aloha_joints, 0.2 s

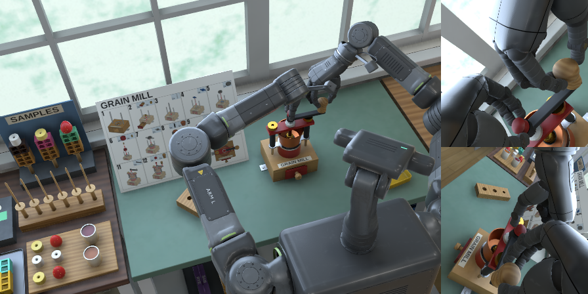R joints 93 34 -67 66 114 -90 -52, 550 -153 244, -5 3 -100, 1 100 3, 22, tips 16 25 124, 25 61 125, 6 62 125, -10 43 56, -22 42 51. L joints 106 11 -89 84 70 -76 62, 550 -59 232, -2 0 -100, -97 25 2, 16, tips 15 -29 125, 25 -61 125, 6 -60 126, -10 -43 56, -22 -42 51. Torso joints 257. Base. Camera -462 348 1387, 63 -12 -77, -26 -96 -7
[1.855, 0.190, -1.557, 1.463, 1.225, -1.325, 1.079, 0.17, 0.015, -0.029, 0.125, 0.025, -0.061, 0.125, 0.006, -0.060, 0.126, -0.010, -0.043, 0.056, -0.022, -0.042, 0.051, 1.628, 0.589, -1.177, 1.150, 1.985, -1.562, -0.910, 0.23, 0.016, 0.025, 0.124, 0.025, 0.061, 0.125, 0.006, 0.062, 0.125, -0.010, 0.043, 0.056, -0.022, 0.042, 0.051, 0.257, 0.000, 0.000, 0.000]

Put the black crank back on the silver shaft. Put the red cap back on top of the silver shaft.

[1.855, 0.191, -1.555, 1.458, 1.230, -1.322, 1.065, 0.20, 0.015, -0.027, 0.125, 0.025, -0.063, 0.125, 0.006, -0.062, 0.126, -0.010, -0.043, 0.056, -0.021, -0.041, 0.051, 1.628, 0.589, -1.176, 1.149, 1.985, -1.562, -0.910, 0.07, 0.021, 0.054, 0.114, 0.021, 0.042, 0.117, 0.006, 0.052, 0.121, -0.011, 0.043, 0.056, -0.021, 0.041, 0.051, 0.257, 0.000, 0.000, 0.000]
